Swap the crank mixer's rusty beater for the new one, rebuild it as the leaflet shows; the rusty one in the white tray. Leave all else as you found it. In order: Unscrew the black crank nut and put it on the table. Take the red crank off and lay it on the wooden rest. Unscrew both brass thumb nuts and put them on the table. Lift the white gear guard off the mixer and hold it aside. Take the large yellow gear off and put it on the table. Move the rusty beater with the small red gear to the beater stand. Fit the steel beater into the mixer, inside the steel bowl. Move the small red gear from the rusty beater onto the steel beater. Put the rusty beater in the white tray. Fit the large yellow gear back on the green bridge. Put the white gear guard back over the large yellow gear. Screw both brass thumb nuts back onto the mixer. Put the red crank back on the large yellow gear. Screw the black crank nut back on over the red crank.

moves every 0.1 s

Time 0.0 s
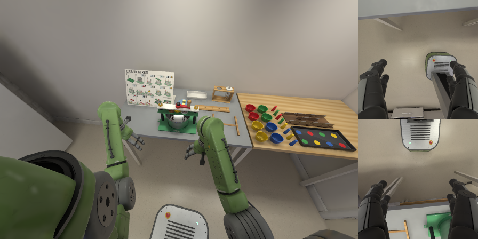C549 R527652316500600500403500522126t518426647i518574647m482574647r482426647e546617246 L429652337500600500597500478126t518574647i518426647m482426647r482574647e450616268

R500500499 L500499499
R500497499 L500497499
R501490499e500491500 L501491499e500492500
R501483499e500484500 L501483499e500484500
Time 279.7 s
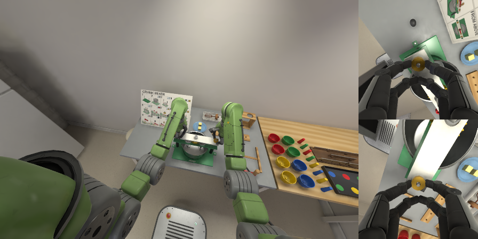C549 R562666350500600499473501596021t518482646i518519646m482505642r482496641e554626277 L500666359500600500569500572021t519518645i518481646m482495641r482505640e470627292

Ri498455471 L498499497500512500500i504544473
Ri498455470 L497500497500517500500i504544472
Ri498455471 L499499499500497500500i504544472
Ri498455470 L500499500i504544472
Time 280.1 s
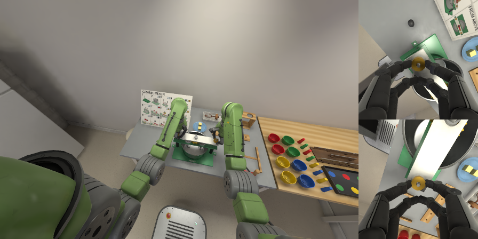C549 R562666350500600499473501596021t518482646i518519646m482505642r482496641e554626277 L499666359500600500571500570021t519518645i518481646m482495641r482505640e470627292

Ri498455470 Li504544472
Ri498455470 Li504544472
Ri498455470 Li504544472
R499499499500500500500t500524489i498466482m500477486r500522486 Lt499477489i503533483m500520488r500480488
R499499499500498500500t500507498i499489497m500493497r500507497 L499499499500499500500t500493498i501511497m500506497r500494497
R499499499500496500500t500499500i500501500m500501500r500499500 L499499499500497500500t500501500i500500501m500499500r500501500
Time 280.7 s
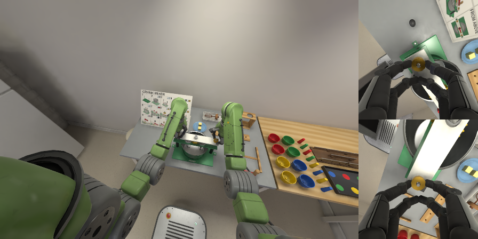C549 R562666350500600499471501596023t518481647i518520646m482506643r482495642e554626277 L499666359500600500570500572023t519519646i518480646m482495641r482506641e470627292

Rt500499500i500501500 Lt500501500i500499500
Rt500499500i500501500m500501500r500499500 Lt500501500i500498500m500499500r500501500
Rt500498500i500501500m500501500r500499500 Lt500501500m500499500r500501500
Rt500494499i500506500m500509501r500491501 Lt500506500i500494500m500491502r500509502
Rt500491499i500509500m500515502r500484503 Lt500508500i500494500m500485504r500514504
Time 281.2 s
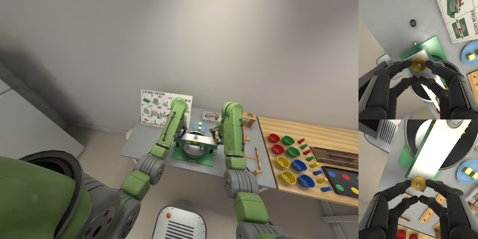C549 R562666350500600499470501595029t518478647i518523646m482510643r482492642e554625277 L499666359500600500569500572029t519523646i518478646m482491642r482509642e470627292

Rt500494500i500510500m500515503r500484504 Lt500506500i500496500m500485504r500515504
Rt500498500i500509500m500511502r500488503 Lt500501500m500488503r500511503
Rm500506502r500493502 Lr500507501
R500497499t500498500i500507500m500507501r500493501 L500497499500499500500t500498500i500501500m500497501r500503501
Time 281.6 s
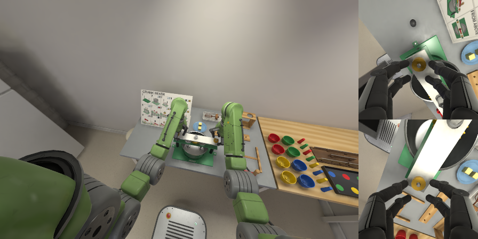C549 R562666350500600499470501595044t518472646i518532646m482525646r482476646e554625277 L499666359500600500569500572038t519528646i518474646m482476646r482524646e470627292

R500488499500498500500i500503500e500499502 L500488499500498500500t500497500i500506499m500506499r500495500e500488501
R501479497500495500500i500498500r500496500 L497479500500494500500t500486496i500522493m500522493r500478493
R506477493500489500500i500495500 L490477505500483500500t500497499i500505499m500504499r500496499
R513484487500481500500i500495500 L481482511500471500500t500502501i500494502m500493502r500506502
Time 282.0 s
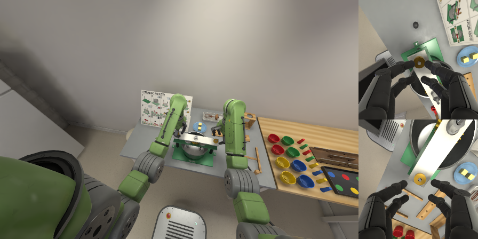C549 R563660349500600499461501592047t518470646i518533646m482530646r482470647e555623277 L498660360500600499559501581016t519519644i518487643m482488643r482512643e470621293

R522496481500470500500 L473490517501460500500r500513504
R529509475500461500500 L469501519500453500500
R531518474500456500500 L470510519500451500500
R530522476500453499500 L473515517501451501500i500499500
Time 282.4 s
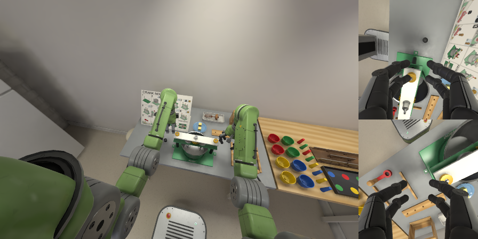C549 R575663340500600500419500558045t518470646i518531646m482530646r482470647e558623268 L485660369500600499496501600034t519525646i518475647m482476647r482524647e466617297

R527524477500452499500 L477520515501451501500
R525525478500452500500 L480522513501452500500
R524525479500452500500 L482525510501452500500
R524526479500452499500 L484527509501451500500
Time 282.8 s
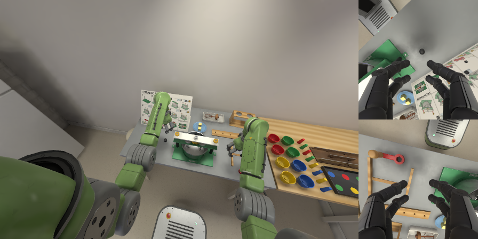C549 R586674330500600500401500489045t518470646i518531646m482530646r482470647e560627259 L476670375500600500429500570034t519525646i518475647m482475647r482525647e462618300

R523527480500452499500 L487529508500451500500
R523529480500453500500 L489532506500452500500
R524533479500453500500 L491534505501452501500
R523534480500454499500 L493536504501452501500
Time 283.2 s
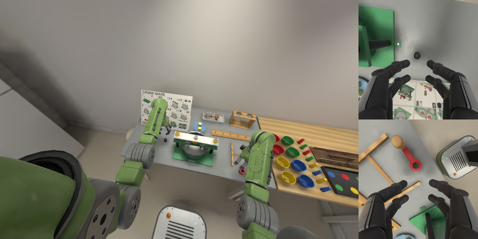C549 R597687322499600500433499425045t518470646i518531646m482530646r482470647e562630253 L471684379500600499400500503034t519525646i518475647m482475647r482525647e461619303

R519533483500460499500 L495537502501456500500
R515529487501469500500 L497534501501463500500
R508520492501481500500 L499523499501476500500
R503510496500491499500 L500511499501488500500
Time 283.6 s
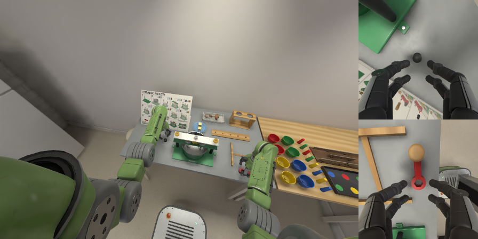C549 R603700316499600500475500403045t518470646i518530646m482530646r482470647e562633251 L469698380500600499413499451034t519525646i518475647m482475647r482525647e460621305

R500504498500496499500 L500504498
hold
hold
hold
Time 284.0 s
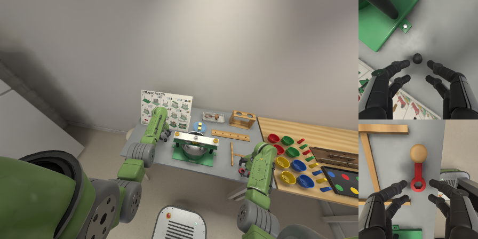C549 R604701316500600500478500402045t518470646i518530646m482530646r482470647e562633251 L470700380500600500415500447034t519525646i518475647m482475647r482525647e460622305

hold
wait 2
R501502499500502500500
R501506499500503500500
R501512499
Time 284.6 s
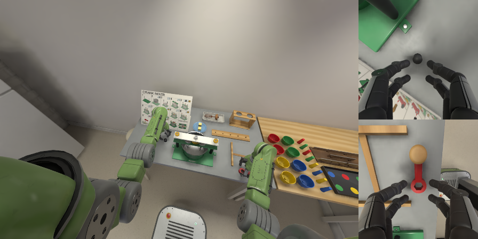C549 R604702316500600500476500403045t518470646i518530646m482530646r482470647e563633251 L470700380500600500415500448034t519525646i518475647m482475647r482525647e460622305

R500517499500501500500
R500514499
R500508499
R500503499
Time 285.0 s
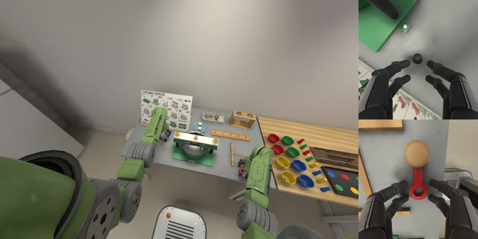C549 R604708316500600500475499403045t518470646i518531646m482530646r482470647e563635252 L470700380500600500415500448034t519525646i518475647m482475647r482525647e460622305

R499500499
hold
hold
Rt500502500i500498500m500497500r500503500
Rt500508500i500492500m500492500r500508500
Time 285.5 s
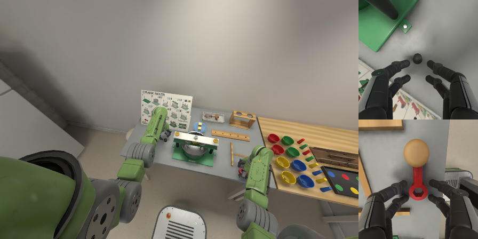C549 R604709316500600500475500403044t518470646i518530646m482530646r482470647e563635252 L470700380500600500415500448034t519525646i518475647m482475647r482525647e460622305

Rt500511500i500489500m500488500r500512500
Rt500511500i500489500m500488500r500512500
Rt500510500i500489500m500490500r500511500
Rt500504499i500494498m500494498r500507498
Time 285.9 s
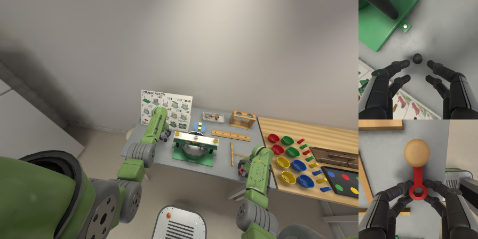C549 R604709316500600500475500403020t518483647i518518646m482518647r482483647e563635252 L470700380500600500415500448034t519525646i518475647m482475647r482525647e460622305

Rt500509496i500486495m500485494r500514494
Rt500514493i500479490m500478489r500521489
Ri500481492m500479491r500520491
hold
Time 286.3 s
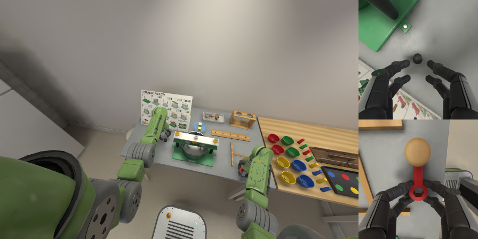C549 R604709316500600500475500403016t518485645i518516645m482516646r482485646e563635252 L470700380500600500415500448034t519525646i518475647m482475647r482525647e460622305

Rt500509496i500485494m500484493r500515494
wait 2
R500489499t500510496
R498477499
R490466500
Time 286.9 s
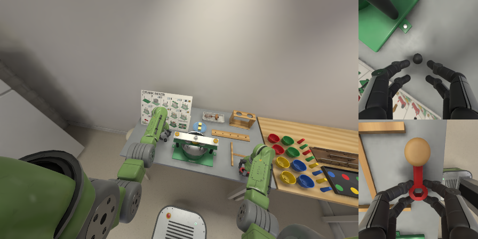C549 R604704316500600500475500403016t519484645i518516645m482516645r482485646e562634251 L470700380500600500415500448034t519525646i518475647m482475647r482525647e460622304

R479459502t500511496i500484494m500483493r500517493
R467457504t500513495i500481492m500480492r500519492
R457458507t500514494i500479491m500478490r500522490
R452461509t500515493i500478489m500477489r500523489
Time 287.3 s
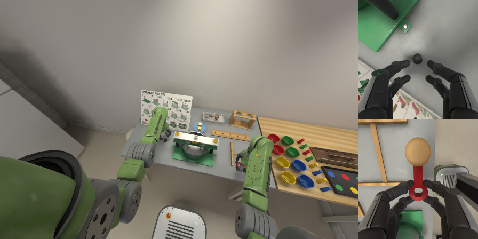C549 R591686318500600500475501403015t519485645i518516645m482516645r482485646e558629248 L470700380500600500415500448034t519525646i518475647m482475647r482525647e460622305

R451465512
R450467515i500478490
R450469518
R450471522500499500500
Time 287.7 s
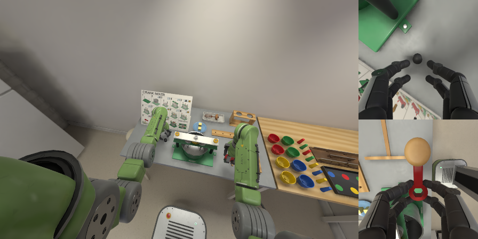C549 R569672325500600500475500403015t519485645i518516645m482515645r482485646e554624251 L470700380500600500415500448034t519525646i518475647m482475647r482525647e460622305

R451473525
R452474527
R452476530
R453479533
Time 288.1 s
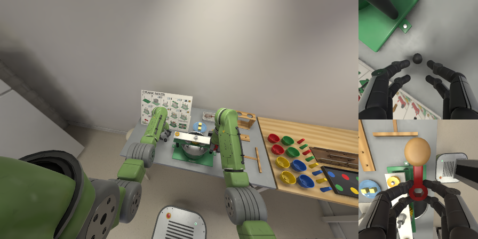C549 R548661338501600500476500403015t519485645i518516645m482515645r482485646e549618263 L470700380500600500415500448034t519525646i518475647m482475647r482525647e460622305

R456482535500499501500
R460487534
R466492531
R478502521
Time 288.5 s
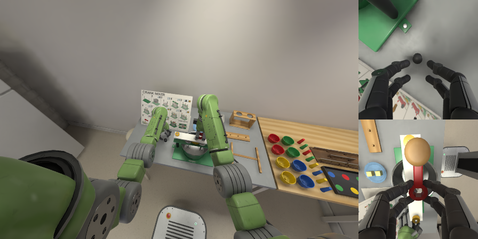C549 R530655353501600499477499403015t519485645i518516645m482515645r482485646e542612279 L470700380500600500415500448034t519525646i518475647m482475647r482525647e460622304

R489510510
R496513503
R500510499t499512495i501482493m501481492r501519492
R502506498t499509496i501486494m501485494r501515493
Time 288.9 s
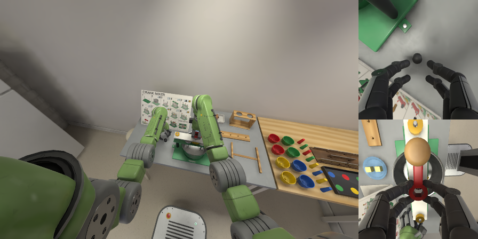C549 R527660356500600499477499403015t519485645i518516645m482515645r482485646e540614282 L470700380500600500415500448034t519525646i518475647m482475647r482525647e460622304

Ri501486494m501485494r501515494
Ri501485494m501485494r501515494
Ri501486494m501485494r501516494
hold
hold
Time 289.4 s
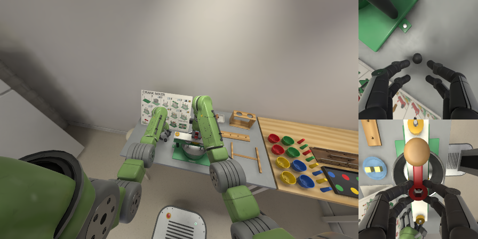C549 R527660356500600500477500403016t518484645i518516645m482516645r482484646e541614281 L470700380500600500415500448034t519525646i518475647m482475647r482525647e460622304

R501498498
R502498497
hold
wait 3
L500499499
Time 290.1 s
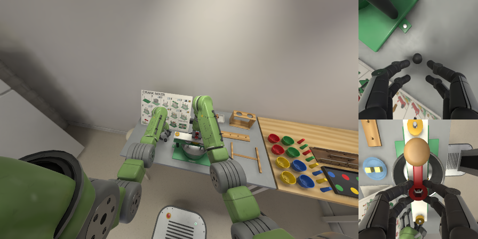C549 R527660356500600500477500403016t518484645i518516645m482516645r482484646e541614281 L470700380500600500415500448034t519525646i518475647m482475647r482525647e460622304

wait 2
Rt500510496i501486494m501485494r501516493
Ri501486494m501485494r501516493
R500500499501500500500i501486494m501485494r501516493
R500501498504500499500i501486494m501485494r501516494
R500501496508499498500i501486494m501485494r501516494
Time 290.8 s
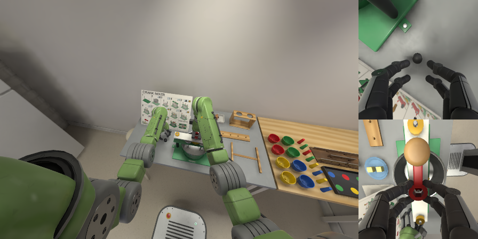C549 R527661355501600504477504403016t519484645i518516645m482516645r482484646e541616280 L470700380500600500415500448034t519525646i518475647m482475647r482525647e460622304

R500502495509499498500i501486494m501485494r501516494
R500502495508499498500i501486495m501485495r501516494
R500501497505499499500i501486495m501485495r501516494
R500501499502500500500i501486494m501485494r501516493
